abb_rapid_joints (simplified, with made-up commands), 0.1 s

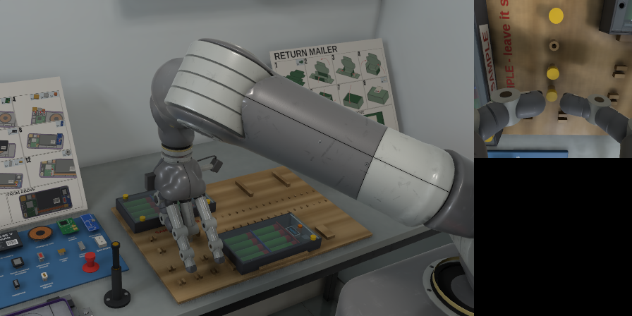R joints -60 66 -61 96 44 75 135, 599 191 31, -3 0 -100, -100 -3 3, 14, tips 0 -20 158, 30 124 157, 0 17 160, -30 125 157. Torso joints 756. Camera -261 594 720, 75 -47 -47, -49 -87 7
MoveAbsJ [-60.3,66.1,-61.3,95.8,44.2,74.6,134.7], v10, fine, tool0;
g_MoveTo 13.5;
Set_thumb [0.0,-19.7,158.0];
Set_index [30.3,124.4,157.0];
Set_middle [0.0,17.1,160.3];
Set_ring [-30.3,124.9,156.9];
Set_torso [756.5];

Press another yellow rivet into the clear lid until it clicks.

MoveAbsJ [-60.3,66.4,-61.1,96.0,44.8,74.0,134.6], v40, fine, tool0;
g_MoveTo 13.0;
Set_thumb [0.0,-19.6,158.1];
Set_index [30.3,123.7,156.9];
Set_middle [0.0,17.3,160.4];
Set_ring [-30.3,124.9,157.0];
